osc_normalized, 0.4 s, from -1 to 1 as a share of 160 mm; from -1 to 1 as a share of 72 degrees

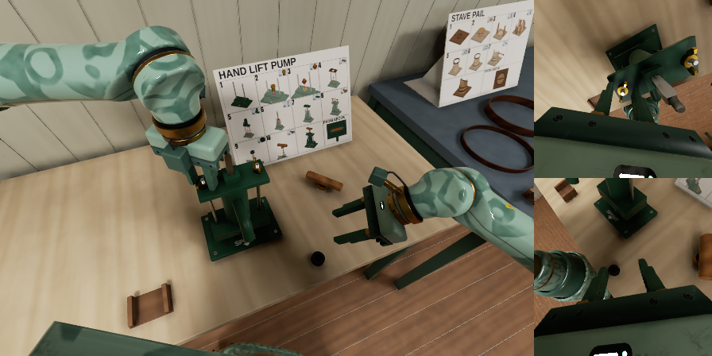R 406 -108 115, -3 67 -74, 100 3 0, 54. L 395 172 234, 1 0 -100, -17 -99 0, 31. Base. Head 9 52. Camera 149 12 584, 61 10 -79, 16 -99 0

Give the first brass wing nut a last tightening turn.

[0.000, 0.000, 0.000, 0.000, 0.000, 0.000, 0.02, 0.003, 0.000, -0.005, 0.000, 0.000, 0.000, 1.00, 0.000, 0.000, 0.000, 0.000, 0.000]
